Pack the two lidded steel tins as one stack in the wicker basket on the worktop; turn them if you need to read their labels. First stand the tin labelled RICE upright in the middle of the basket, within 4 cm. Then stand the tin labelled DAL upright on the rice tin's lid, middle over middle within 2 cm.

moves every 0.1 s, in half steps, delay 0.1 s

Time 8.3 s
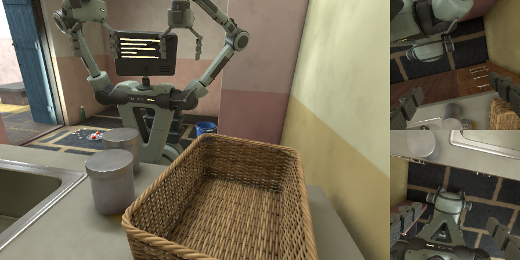C522 R422513428500600500402500520116e371482490 L487513455500600500598500479116e547492500

hold
L499504496499494502500e504504493
L496508486499486504500e512508483
L490518472497472510500e512508483
L484526457495458515500e513508492
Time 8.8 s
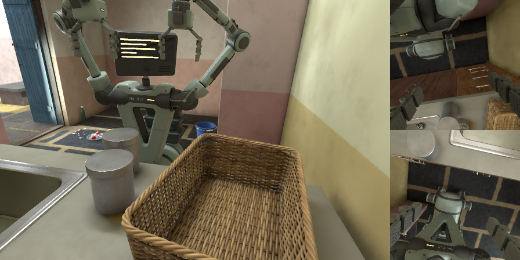C522 R422513428500600500402500520116e371482490 L487514453498600499599502487116e548493499

L483534448495446517500e517514484
L481538442496440520500e517516486
L480540437499438525500e520518483
L480538437500436527500e522520482
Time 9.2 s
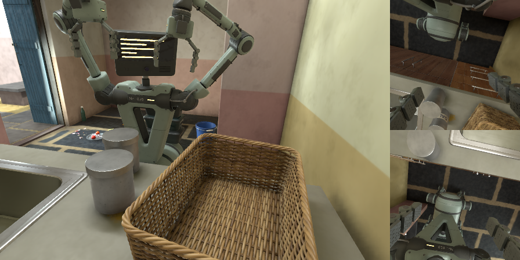C522 R422513428500600500402500520116e371482490 L483522441486599493595516529116e551495496

L479538439502436526500e517516484
L477540438504438526500e519520479
L477540438506440529500e519520481
L480538437507440531500
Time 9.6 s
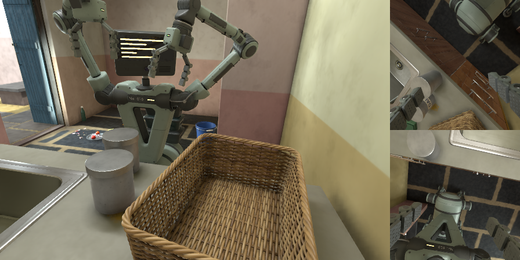C522 R422513428500600500402500520116e371482490 L478531427471595485566531569116e555499491

L480538437511440533500
L477538438513442533500
L477538438516444534500
L480538437518444535500
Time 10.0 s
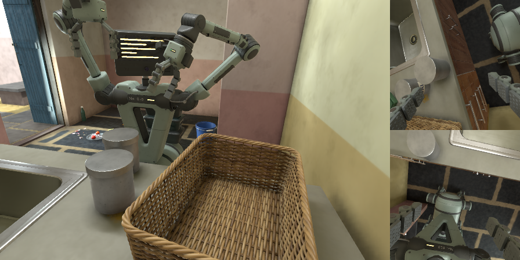C522 R422513428500600500402500520116e371482490 L473540413457588478520533592116e556501489

L480538437518446535500
L479540439520448536500
L480536443520452536500
L484532449520458531500e491496481
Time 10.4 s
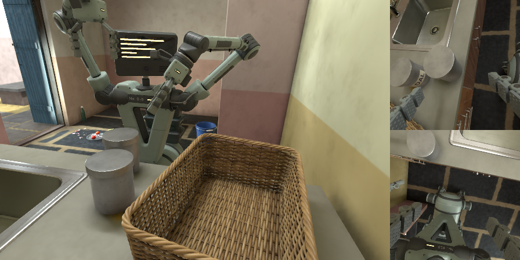C522 R422513428500600500402500520116e371482490 L468548400445579471474517595116e555500485

L489524461515468526500e491496482
L491514474511480518500
L496508486505490510500
hold
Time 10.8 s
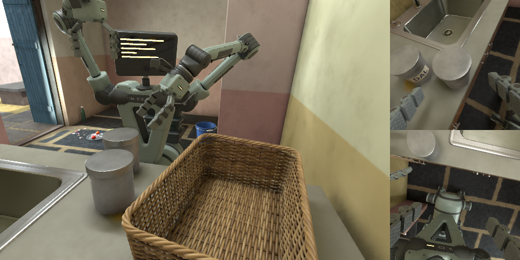C522 R422513428500600500402500520116e371482490 L466553392439572468454500589116e554500480

hold
L498500499
L491510495
L484524491
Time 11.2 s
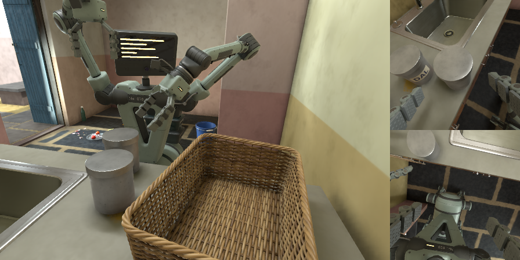C522 R422513428500600500402500520116e371482490 L465553392438572467453500588116e554500480

L471542485
L458556479e485504447
L455562476e481506442
L458560479e473502445
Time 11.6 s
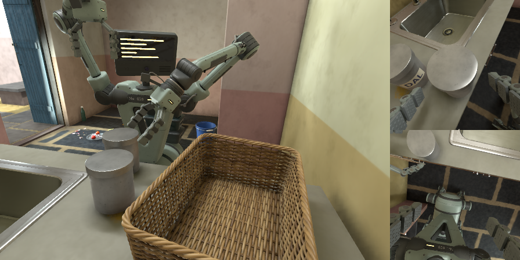C522 R422513428500600500402500520116e371482490 L458564388439572467453500588116e550500472

L466548483e474500454
L473538485500500500462e483504461
L482526490e489506474
L489516495
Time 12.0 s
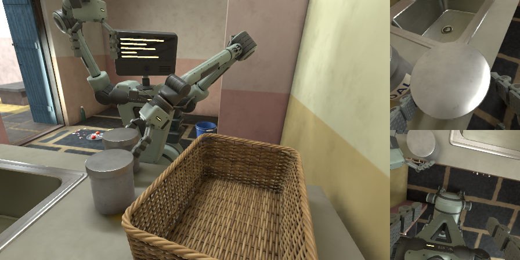C522 R422513428500600500402500520116e371481490 L451574384439572468453500588116e545500462

L494506498
hold
hold
L500500500500500500490
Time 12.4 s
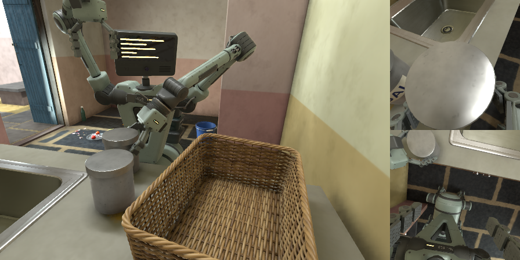C522 R422513428500600500402500520116e371482490 L450575384439572467453500588088e544500460

L500500500500500500490
L500500500500500500490
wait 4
L501488498500498500500e505502504
L503470499500494500500e510502509
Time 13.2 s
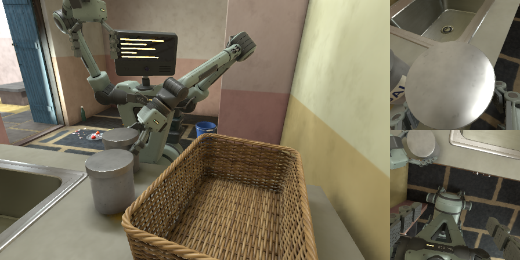C522 R422513428500600500402500520116e371482490 L450575384439572467453500588088e544500460

L503442497500492500500e513498519
L503420497500490500500e512498523
L508406494500488500500e509496526
L511402491499486502500e509496524
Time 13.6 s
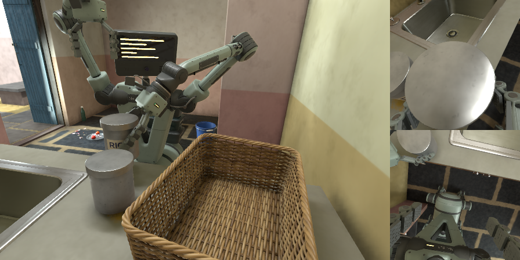C522 R422513428500600500402500520116e371482490 L451561383441572463447500585088e546500463

L522402484499484502500e505494518
L534410473500482500500e505498512
L547422462500480500500e504500508
L561438452498478499500e502498507
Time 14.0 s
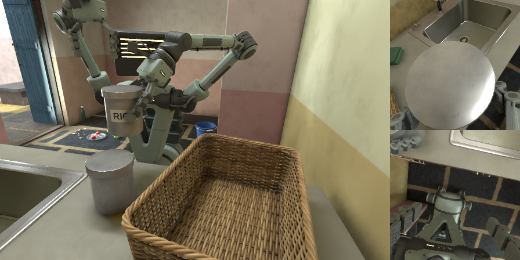C522 R422513428500600500402500520116e371482490 L457540378446572456437500577088e548499467

L572458445498478499500
L577474440500480500500
L580488439500482500500
L582496438498482499500
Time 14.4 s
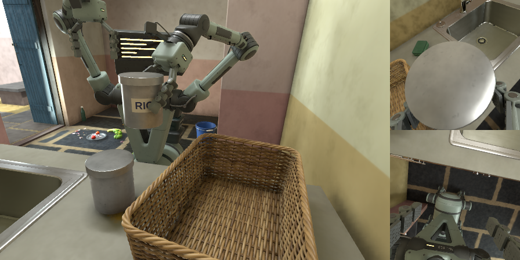C522 R422513428500600500402500520116e371482490 L473532366454572449425499566088e549500468

L582500438498482499500
L582500438500482500500
L582500438500482500500
L582500438498482499500
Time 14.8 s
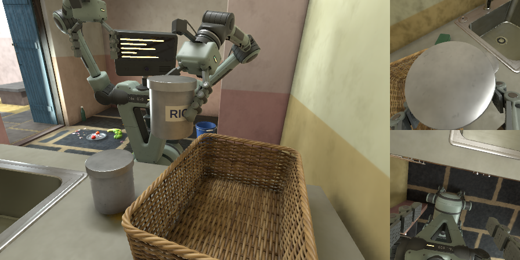C522 R422513428500600500402500520116e371482490 L491532352461572443417499556088e549502464

L582500438498482499500
L580502439498482499500
L577516442499482497500
L571532447499484497500
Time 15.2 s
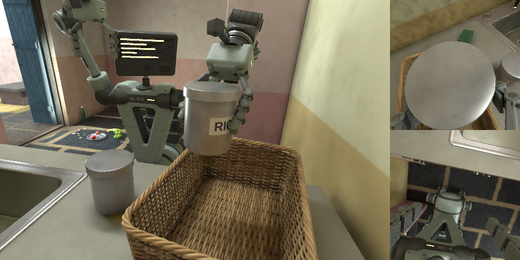C522 R422513428500600500402500520116e371482490 L510533338469572438410499545088e548505459

L552548460498488499500
L531558476500492500500
L511548491500496500500
L503532499
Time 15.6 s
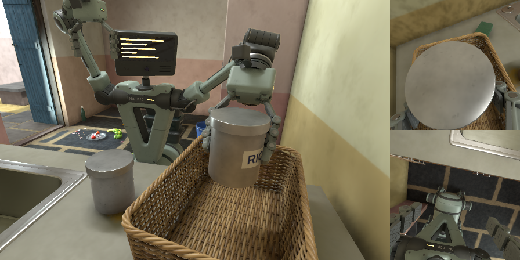C522 R422513428500600500402500520116e371482490 L520544331474572436407500537088e549509454

hold
L499502502
hold
hold
L500510500
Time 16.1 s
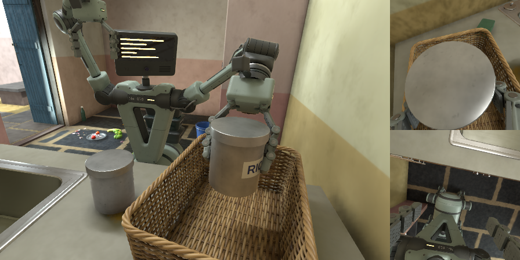C522 R422513428500600500402500520116e371482490 L520547331474572436407500537088e550510454

L500526500
L499548502
L499562502
L500564500
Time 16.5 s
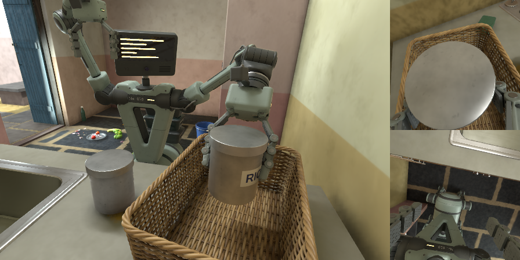C522 R422513428500600500402500520116e371482490 L520553331474572436407500537088e551511454

L500560500
L501554503
L501544503
L499534502
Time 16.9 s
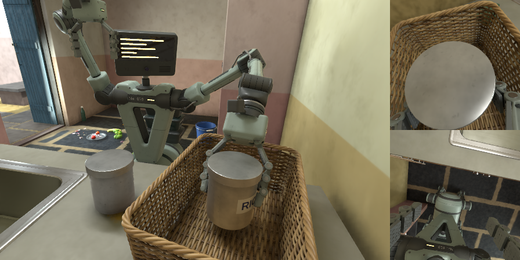C522 R422513428500600500402500520116e371482490 L520566331474572435407500537088e554514453

L500526500
L500518500
L500510500
L499504502
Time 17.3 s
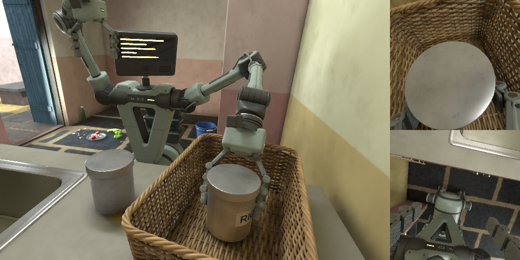C522 R422513428500600500402500520116e371482490 L520572331474572436407500537088e554516452

L499502502
hold
hold
L500502500500500500528
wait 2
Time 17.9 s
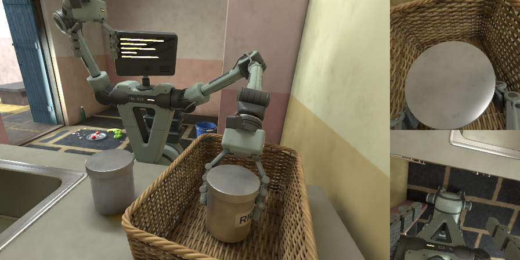C522 R422513428500600500402500520116e371482490 L520573331474572435407500537088e554516453

hold
hold
hold
hold
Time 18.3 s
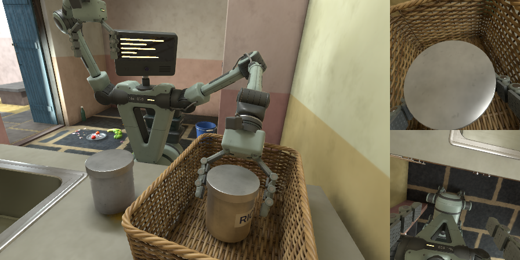C522 R422513428500600500402500520116e371482490 L520573331474572436407500537116e554516452

hold
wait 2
L501486503
L503468505
L505444512
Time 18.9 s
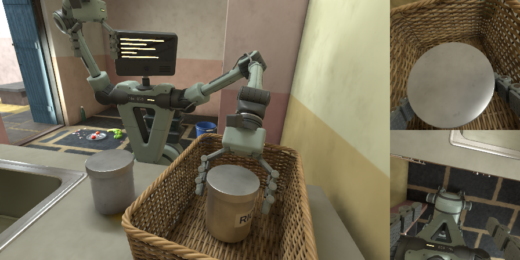C522 R422513428500600500402500520116e371482490 L520571331474572435407500537116e554516453

L506422514
L505406516
L504400520
L494400525500502500500e495480522
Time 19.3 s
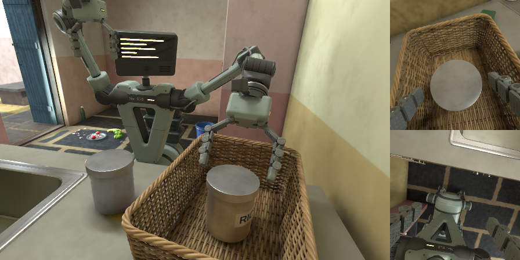C522 R422513428500600500402500520116e371482490 L521553335474572435407500537116e554512457

L477408533500506500500
L448440538500510500500
L421474545500516500500
L409508543500518500500
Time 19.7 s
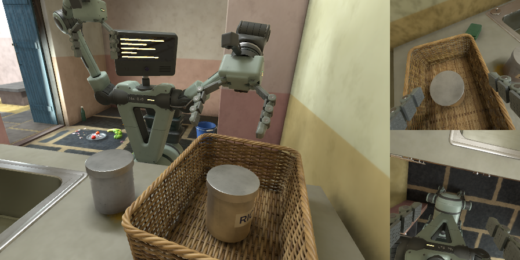C522 R422513428500600500402500520116e371482490 L513537343470572437410500543116e553507462

L408528538499516502500
L408536538499516502500
L406536538500518500500
L406536538500518500500
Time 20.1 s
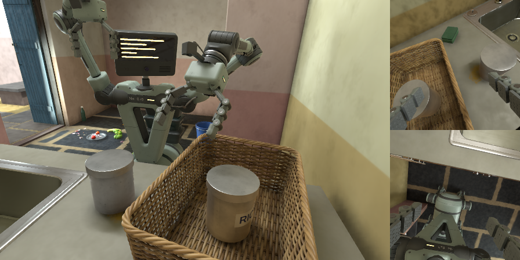C522 R422513428500600500402500520116e371482490 L493543352463571441416500554116e552505465

L408538538499518502500
L420534536499516502500
L432526529501514503500
L450518520501510503500
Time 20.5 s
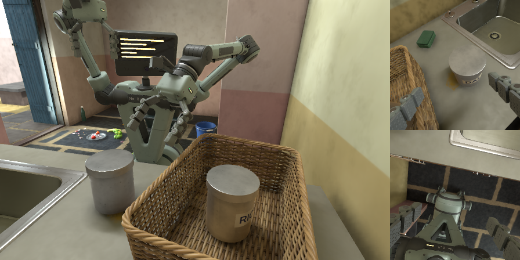C522 R422513428500600500402500520116e371482490 L474550359456571445423501563116e549503464

L469514511500506500500
L486506506500504500500
hold
hold
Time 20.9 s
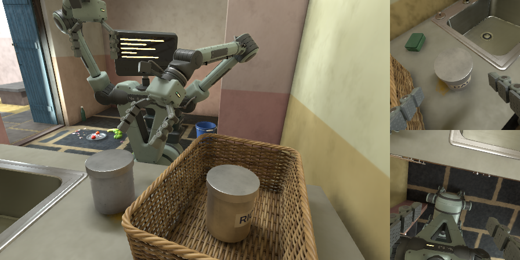C522 R422513428500600500402500520116e371482490 L468552362453571447425500567116e547502462

hold
L494510494
L488524486
L479544474e485508466
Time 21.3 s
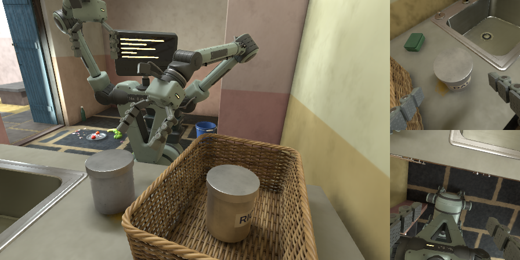C522 R422513428500600500402500520116e371482490 L467554361453571447426500567116e547502461

L469558465e484520449
L468564463e481524446
L469560465e483526448
L474550471e487528454
